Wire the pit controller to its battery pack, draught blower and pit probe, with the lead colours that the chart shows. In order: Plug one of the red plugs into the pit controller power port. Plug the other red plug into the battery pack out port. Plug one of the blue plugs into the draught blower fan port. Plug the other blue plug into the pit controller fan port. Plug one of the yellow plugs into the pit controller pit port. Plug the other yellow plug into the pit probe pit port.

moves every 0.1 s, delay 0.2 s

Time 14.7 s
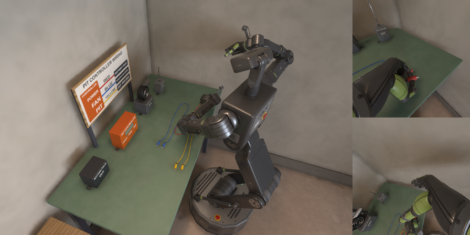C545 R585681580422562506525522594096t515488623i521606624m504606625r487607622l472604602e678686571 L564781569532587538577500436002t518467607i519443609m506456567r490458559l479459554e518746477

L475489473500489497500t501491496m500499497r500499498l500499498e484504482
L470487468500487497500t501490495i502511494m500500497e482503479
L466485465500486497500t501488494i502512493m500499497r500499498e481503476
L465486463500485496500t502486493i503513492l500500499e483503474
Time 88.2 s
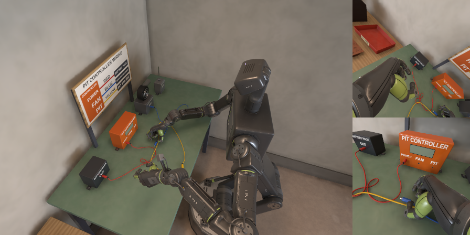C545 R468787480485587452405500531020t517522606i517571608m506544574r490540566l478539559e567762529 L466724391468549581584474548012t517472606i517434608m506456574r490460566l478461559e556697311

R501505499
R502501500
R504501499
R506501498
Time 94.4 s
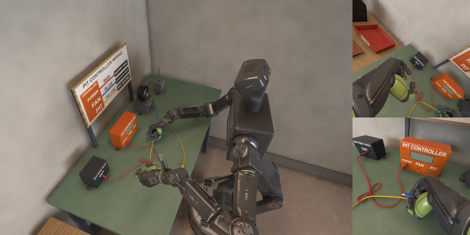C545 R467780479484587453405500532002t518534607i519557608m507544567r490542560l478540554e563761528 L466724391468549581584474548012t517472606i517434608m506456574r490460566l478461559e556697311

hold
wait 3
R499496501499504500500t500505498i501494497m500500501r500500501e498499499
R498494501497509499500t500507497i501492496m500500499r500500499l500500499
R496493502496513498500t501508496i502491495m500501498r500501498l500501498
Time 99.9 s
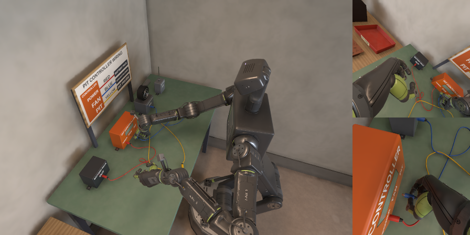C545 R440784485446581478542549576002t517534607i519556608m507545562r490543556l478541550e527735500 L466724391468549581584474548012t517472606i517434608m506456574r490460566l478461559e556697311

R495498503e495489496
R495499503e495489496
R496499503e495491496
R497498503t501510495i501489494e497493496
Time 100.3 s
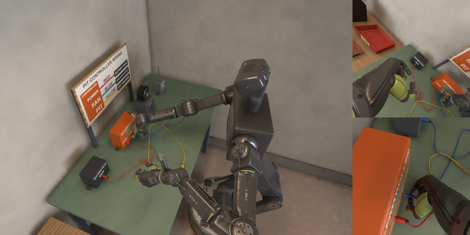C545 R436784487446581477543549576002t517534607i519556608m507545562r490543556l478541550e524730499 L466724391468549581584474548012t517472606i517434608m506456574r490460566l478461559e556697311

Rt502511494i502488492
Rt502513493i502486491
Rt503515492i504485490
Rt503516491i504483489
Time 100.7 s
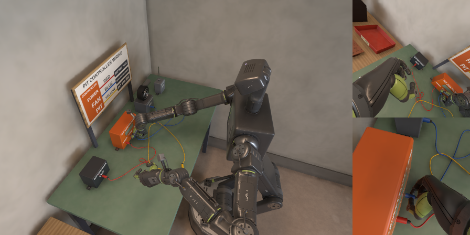C545 R435784487446581477543549576001t516534606i518556608m507545562r490543556l478541550e523728498 L466724390468549581584474548012t517472606i517434608m506456574r490460566l478461559e556697311

Rt503517490i503483488
hold
hold
R498498503t504522486i505478483
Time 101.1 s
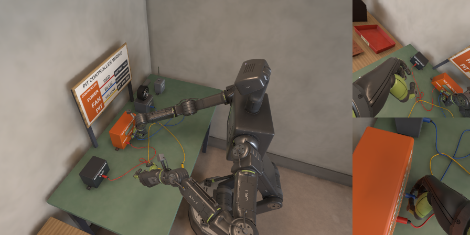C545 R435784487446581477543549576001t516534606i519556608m507545562r490543556l478541550e523728498 L466724391468549581584474548012t517472606i517434608m506456574r490460566l478461559e556697311

R496498504t505524485i505477482
R495498505i505477481
R495498505e495489497
R495498505
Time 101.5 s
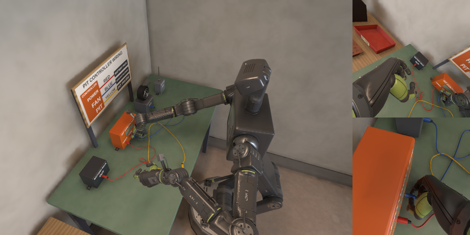C545 R435784487446581477543549576001t515535606i519556608m507545562r490543556l478541550e523727497 L466724391468549581584474548012t517472606i517434608m506456574r490460566l478461559e556697311

hold
hold
hold
hold
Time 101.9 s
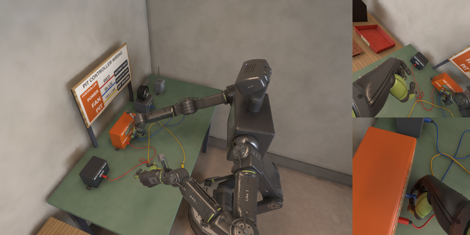C545 R434784487446581477543549576000t514535606i519556608m507545562r490543556l478541550e522725497 L467724390468549581584474548012t517472606i517434608m506456574r490460566l478461559e556697311

R495497505
R493496505
R492496506
R492496506t508523485i505477483
R494497505
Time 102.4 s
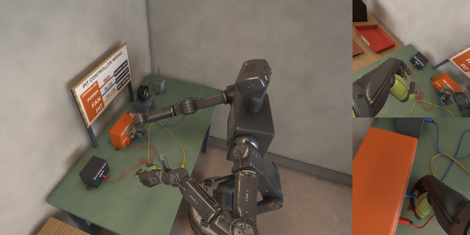C545 R434784487447581477543549575000t513536605i519556608m507545562r490543556l478541550e522724496 L467724390468549581584474548012t517472606i517434608m506456574r490460566l478461559e556697311

hold
hold
hold
hold
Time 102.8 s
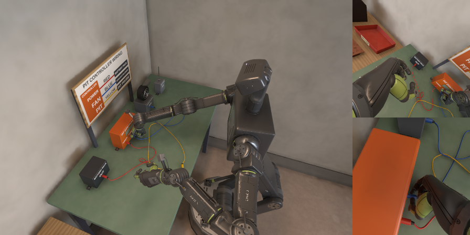C545 R433784488447581477543549575000t512536605i519556608m507545562r490543556l478541550e521722494 L467724390468549581584474548012t517472606i517434608m506456574r490460566l478461559e556697311

R496497504t505512494i503487493
R497498503t500499500i500499500e498495502
R499499502t500498500i500502500e499497506
R503500500500499500500t500495501i500503499e501502507
R506501498501498501500t501496500i500503499e504509511
R508499497501498503500i500502500e506513515
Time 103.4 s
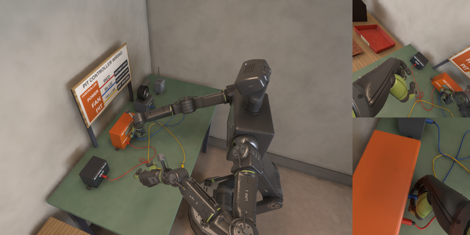C545 R432784488446581478543550576002t511534605i518558608m507545562r490543556l478541550e521722496 L466724391468549581584474548012t517472606i517434608m506456574r490460566l478461559e556697311

R509497498501498504500t500501500
R508497498501497505500t503501500i500502500m500499505r500498504l501498502
R507499497502497505500
R507499497502498504500t502500500
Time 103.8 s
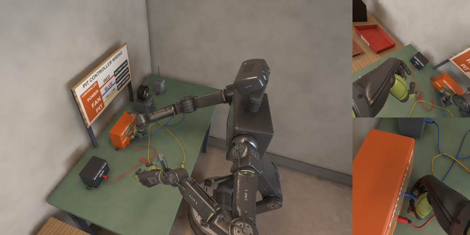C545 R435783487443579477538550578006t512532606i518561608m507545562r490543556l478541550e523727503 L466724391468549581584474548012t517472606i517434608m506456574r490460566l478461559e556696311

R507498498501498504500m500500503r500500502l500499502
R506499499501498503500t501500500m500500503r500500502
R504499500500499502500t502500501m500500504r500500503l500500504
Rm500500504r500501503
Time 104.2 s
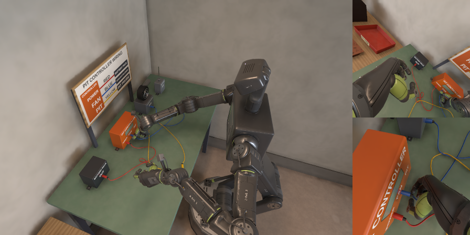C545 R437783486439576477533550580006t515532606i518562608m507544568r490541560l479539553e526731508 L466724391468549581584474548012t517472606i517434608m506456574r490460566l478461559e557697311

Rm500500503r500500503
Rt501500500m500500502l500500502
Rr500500502
Rt501500500m500500501r500500502l500500502
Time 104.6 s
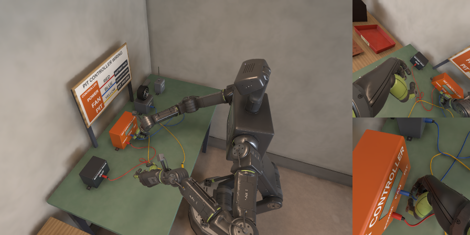C545 R437783485438575477531550581006t517532607i518562608m507544573r490541564l478539557e527732510 L466724391468549581584474548012t517472606i517434608m506456574r490460566l478461559e557697311

Rr500499501
Rr500499501
Rt500505500i500495500
R500499503
R500499504i500495500
Ri500499500
Rt500501500i500501500
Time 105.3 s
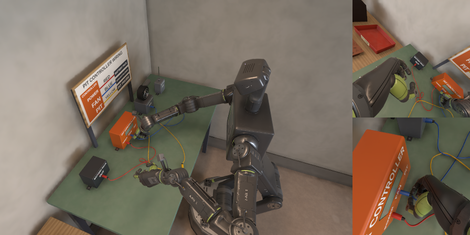C545 R437783486438575477531550581001t517535607i518559608m507544574r490540566l478539559e527732510 L466724391468549581584474548012t517472606i517434608m506456574r490460566l478461559e557697311

Rt500502500
Rt500503500
R500499500t501502498i501495498
R499498500t502510493i503488493m500500498r500500497l501500498
R498498501t503517488i504481488m500500497
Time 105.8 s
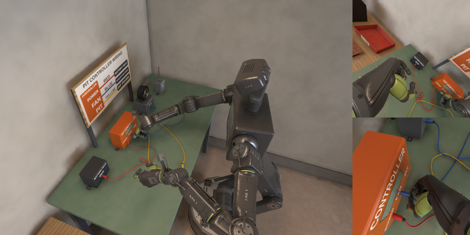C545 R437783486438575477531551581000t517537607i518559608m507544574r490540566l478539559e527732510 L466724391468549581584474548012t517472606i517434608m506456574r490460566l478461559e556697311

R496498502t503520487i503480486m500500497r500500497l501501497
R495498502t504520486i502479485m500500497r500500497
R495498502i504479486m500500497r500500497l501500498
R494498503m500500497r500500497l500500498
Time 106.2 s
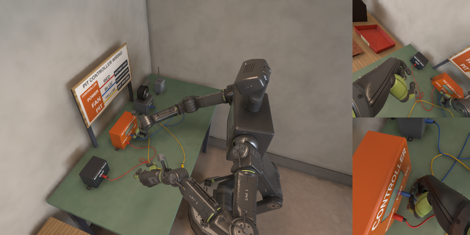C545 R436783486438575477531550580000t515537606i519559608m507544571r490540563l479539557e526731509 L466724391468549581584474548012t517472606i517434608m506456574r490460566l478461559e556697311

R493498504t506520487m500500497r500500497l500500498
R493498504
Rm500500497r500501497l500501498
hold
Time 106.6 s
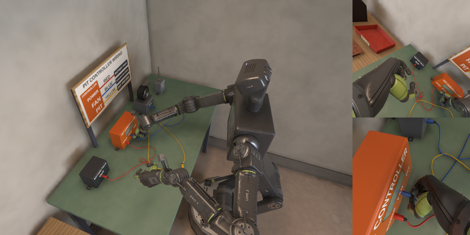C545 R436783486438575477531550580000t515537606i518559608m507544567r490540560l479540554e526731508 L467724390468549581584474548012t517472606i517434608m506456574r490460566l478461559e556697311

R493498504
Rt506519487m500501498r499501499l500501499
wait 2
R498498502t503510495i502488494
R502498501500500500500t500500501i500499500m500499501r501500500
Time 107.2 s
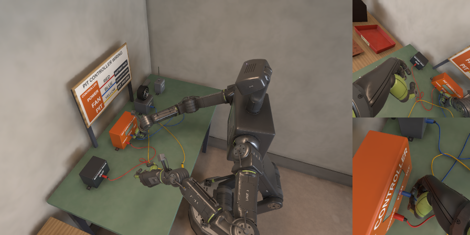C545 R436783486438575477532550580000t515537606i518559608m507545563r490542557l478542551e526731508 L467724390468548581584474548012t517472606i517434608m506456574r490460566l478461559e556697311

R503499500t500498500i500502500
R503497499t500495501i500505500
R508490497t500491500i499509500m500500503r500499502l500499502
R515482496t501492500i499507499m500500506r500497503l500499503
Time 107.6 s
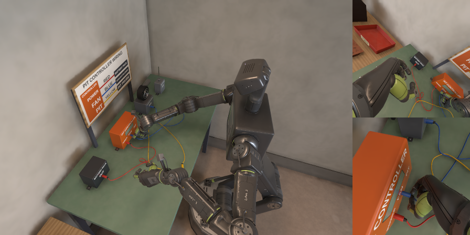C545 R436783486438575477532550580000t515537606i518559608m507544564r491542557l478542551e526731509 L466724391468549581584474548012t517472606i517434608m506456574r490460566l478461559e556697311

R521476495t502495499i499503499m500500506r499499506l500499503
R524473494500498500500t502498500m499500506r499500504l501498504
R526475497501494501500m499500504r500500503e507500523
R527481502502490502500m500500503r500500502l501499503
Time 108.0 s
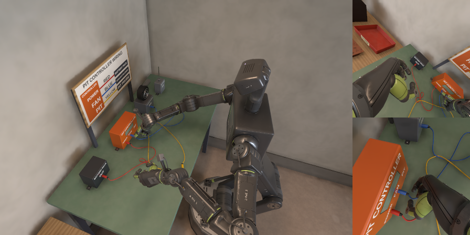C545 R441776484438575477531550581013t516528606i517567608m507544569r491539560l478541554e527732513 L466724391468549581584474548012t517472606i517434608m506456574r490460566l478461559e557696311

R524490508503486503500r500500502l500500502
R521498512503483503500m500500501r500500502l500500502
R519502513504481503500
R518502513504481504500r500501501l500500501
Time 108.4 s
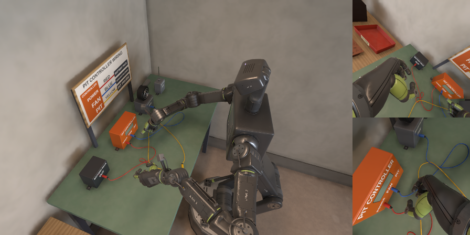C545 R451768484439574472521549585013t517527606i517567608m506544573r490540564l479539558e532734525 L466724391468549581584474548012t517472606i517434608m506456574r490460566l478461559e556697311

R518502513503482504500
R518502513503482503500
R518502513504482503500e522494529
R518501513504481504500e523492529
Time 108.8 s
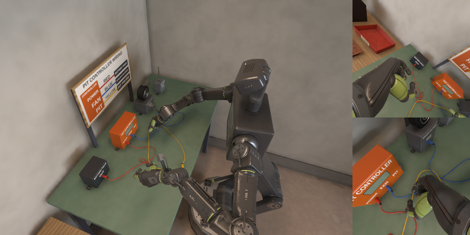C545 R459769489444573460494544589013t517527606i517567608m506543574r490540565l479539559e542735539 L466724391468549581584474548012t517472606i517434608m506456574r490460566l478461559e557697311

R518501513504481504500e525492527
R518502513504482504500e526492525
R518501513503482504500
R518501512503482504500
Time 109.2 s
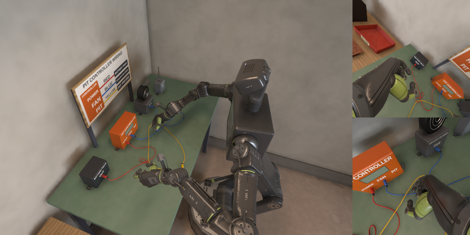C545 R468770494455573449463537585013t517527606i517567608m506543574r490540566l479539559e552732551 L466724391468549581584474548012t517472606i517434608m506456574r490460566l478461559e557697311

R517501512504482504500
R517502513504482504500
R517501513503482504500
R518501512503482503500
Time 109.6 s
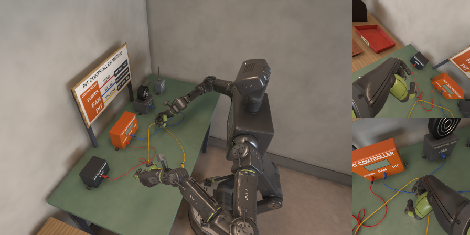C545 R476771500465574442439529574013t517527606i517567608m506543574r490540566l479539559e564728561 L466724391468549581584474548012t517472606i517434608m506456574r490460566l478461559e556697311

R518501512504482503500
R517501512504482504500
R517501512503482504500
R517501512503482504500
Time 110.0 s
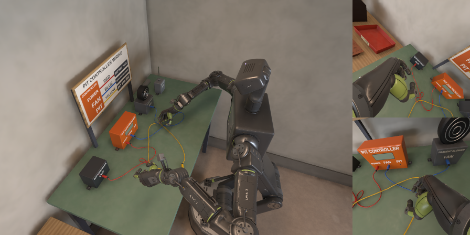C545 R483772505478576439420521556013t517527606i517567608m506543574r490540566l479539559e574722567 L466724391468549581584474548012t517472606i517434608m506456574r490460566l478461559e556697311

R518501511504481504500
R518501511504481504500
R517501511504481504500
R517501511504482504500
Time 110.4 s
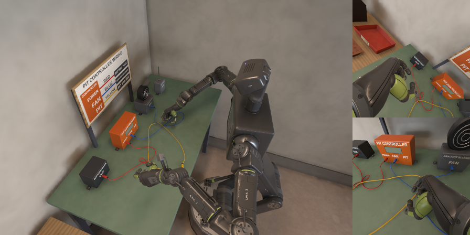C545 R491773510490578438406514532013t517527606i517567608m506543574r490540566l479539559e582715571 L466724391468549581584474548012t517472606i517434608m506456574r490460566l478461559e556697311

R518501511504482504500
R517501511504481504500
R517501510504481504500
R517501510503482504500
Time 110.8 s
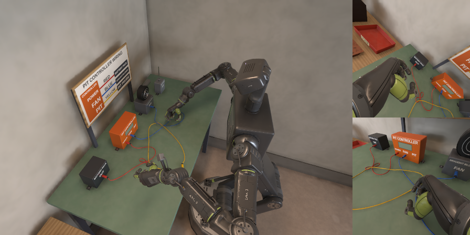C545 R499774515502582442400507506013t517527606i517567608m506543574r490540566l479539559e587710573 L466724391468549581584474548012t517472606i517434608m506456574r490460566l478461559e556697311

R515500508503484504500
R512500507503487503500
R509500505502491502500
R507500503501493501500
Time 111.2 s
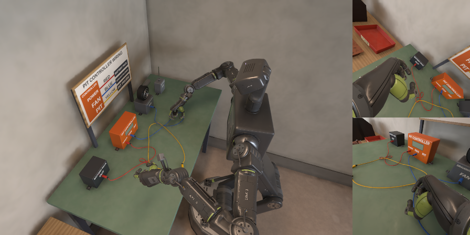C545 R505774519511585448402502483013t517527606i517567608m506543574r490540566l479539559e591709574 L466724391468549581584474548012t517472606i517434608m506456574r490460566l478461559e556697311

hold
hold
R501499500
hold
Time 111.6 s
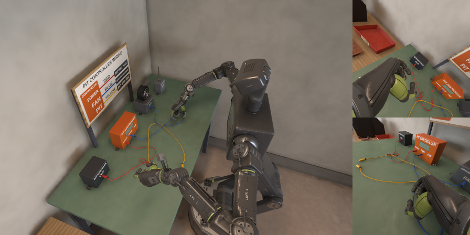C545 R509775521515586452405500470013t517527606i517567608m506543574r490540566l479539559e592709574 L466724391468549581584474548012t517472606i517434608m506456574r490460566l478461559e556697311

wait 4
R500500499
hold
hold
hold
B500500502
B499499508
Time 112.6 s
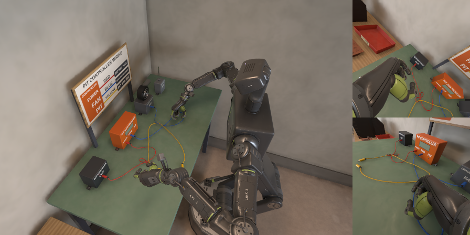C545 R509775521515586452405500470013t517527606i517567608m506543574r490540566l479539559e592709574 L466724391468549581584474548012t517472606i517434608m506456574r490460566l478461559e556697311

B498498517
B497496526
B496495534
B494495542
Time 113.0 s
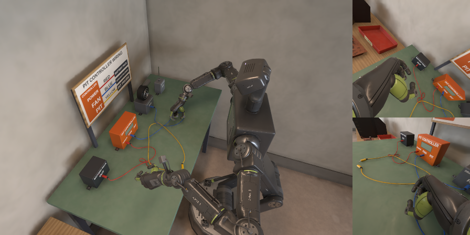C545 R507775518517586452406500467013t517527606i517567608m506543574r490540566l479539559e589709574 L469724387465549580582474551012t517472606i517434608m506456574r490460566l478461559e560697310

B494494550
B493492556
B492491563
B492491568
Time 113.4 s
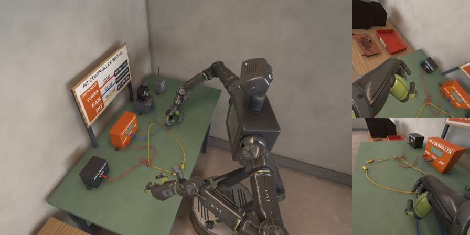C545 R500775508523586455411500454013t517527606i517567608m506543574r490540566l479539559e575709574 L480724372455549575574474562012t517472606i517434608m506456574r490460566l478461559e579697308

B492491573
B491490576
B491490578
B491489580
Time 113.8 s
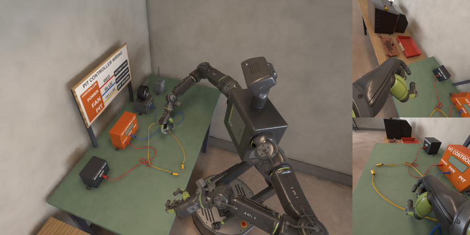C545 R492775492531586460421500438013t517527606i517567608m506543574r490540566l479539559e551709570 L498724355442549565562474574012t517472606i517434608m506456574r490460566l478461559e611697311

B490489581
B490489581
B491490579
B491490577
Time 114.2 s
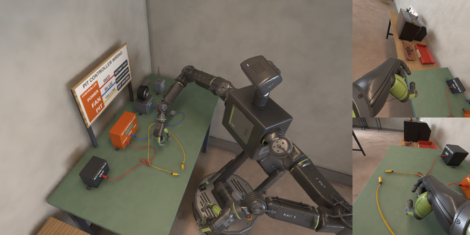C545 R487775466541586470441500419013t517527606i517567608m506543574r490540566l479539559e526709559 L530724336426549547539474588012t517472606i517434608m506456574r490460566l478461559e646697323

B491490574
B492490569
B493491564
B493492558
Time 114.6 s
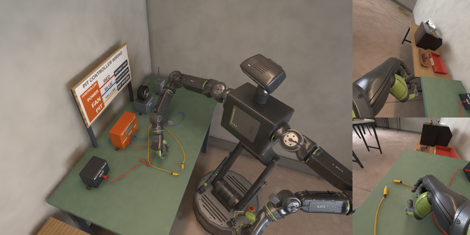C545 R489775444547586481462500408013t517527606i517567608m506543574r490540566l479539559e504709543 L561724328417549528517474595012t517472606i517434608m506456574r490460566l478461559e677697342

B493494552
B494495545
B496495537
B497496528
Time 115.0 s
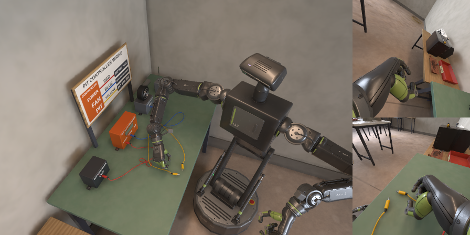C545 R493775428549586489478500402013t517527606i517567608m506543574r490540566l479539559e490709528 L584724326414549513501474597012t517472606i517434608m506456574r490460566l478461559e697697361

B497497520
B498499512
hold
hold
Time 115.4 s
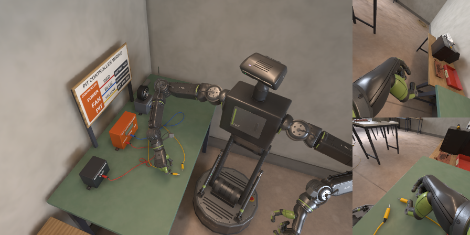C545 R496775422550586493486500401013t517527606i517567608m506543574r490540566l479539559e484709519 L595724327413549507493474596012t517472606i517434608m506456574r490460566l478461559e706697373

hold
hold
hold
R503510501
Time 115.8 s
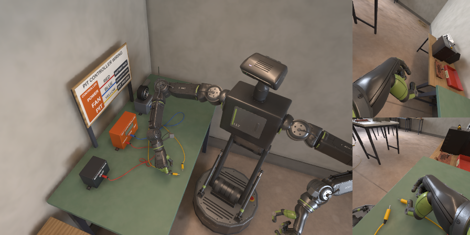C545 R496775421550586493486500401013t517527606i517567608m506543574r490540566l479539559e484709518 L595724327413549506493474596012t517472606i517434608m506456574r490460566l478461559e706697373

R507521501
R508524501
R506520501
R505516501
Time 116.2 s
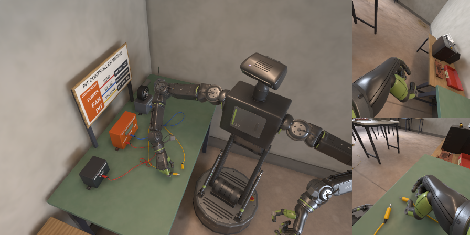C545 R498781421550586493486500401013t517527606i517567608m506543574r490540566l479539559e484711517 L595724327413549506493474596012t517472606i517434608m506456574r490460566l478461559e706697373

R504513501
R504511500
R503509500
R502505501
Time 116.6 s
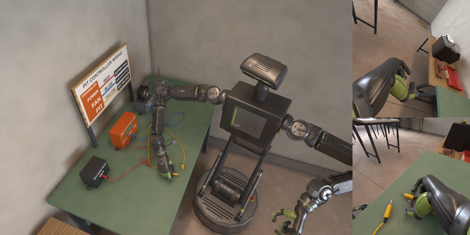C545 R499788421550586493486500401013t517527606i517567608m506543574r490540566l479539559e484714516 L595724327413549506493474596012t517472606i517434608m506456574r490460566l478461559e706697373

hold
hold
hold
Rt500500501
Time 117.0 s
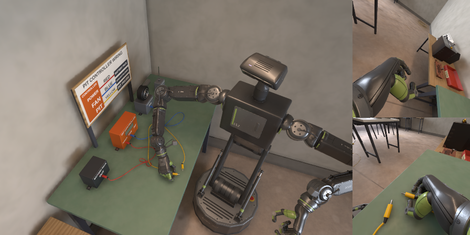C545 R500790421550586493486500401013t517527606i517567607m506543574r490540566l479539559e484716515 L595724327413549506493474596012t517472606i517434608m506456574r490460566l478461559e706697373

hold
hold
Rt500505500i500495500
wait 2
Ri501495500
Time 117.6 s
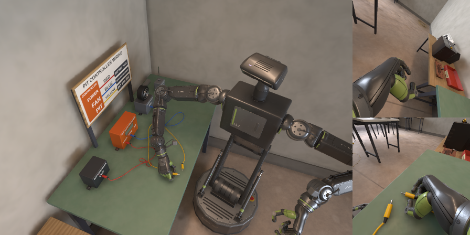C545 R500790421550586493486500401009t518530606i518564607m506543574r490540566l479539559e484716515 L595724327413549506493474596012t517472606i517434608m506456574r490460566l478461559e706697373

hold
Rt500502500i501496500
Rt500502500i500496500
Rt500500501i499500500
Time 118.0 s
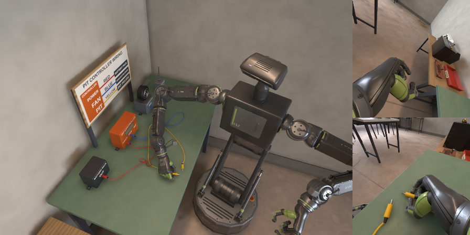C545 R500790421550586493486500401004t518533606i519559607m506543574r490540566l479539559e484716515 L595724327413549506493474596012t517472606i517434608m506456574r490460566l478461559e706697373

Rt500500499i500499499
Rt500503498i501497498m500500497r500500497l501500497
hold
Rt500504499i501496499m500500497r500500497
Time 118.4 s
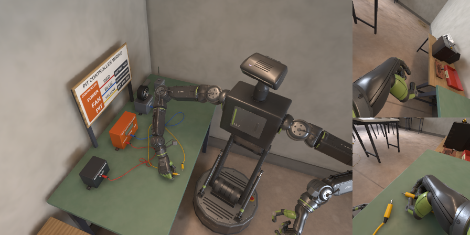C545 R500790421550586493486500401003t518533606i518558607m506543574r490541566l479539559e484716515 L595724327413549506493474596012t517472606i517434608m506456574r490460566l478461559e706697373

Ri500496499m500500497r500500497l501500497
Rm500500497
Ri500496499m500500497r500500497
Rm500500497r500500497l500500498
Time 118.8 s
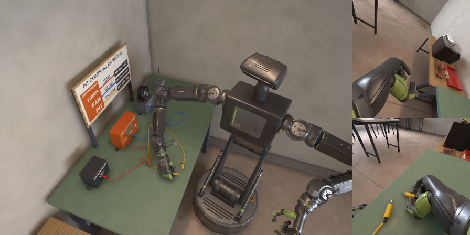C545 R500790421550586493486500401001t518534606i519557607m506544569r490540561l479539555e484716515 L595724327413549506493474596012t517472606i517434608m506456574r490460566l478461559e706697373

hold
Rm500500497r500501498l500501498
hold
hold
R501499501m500501498r499501499l500501499
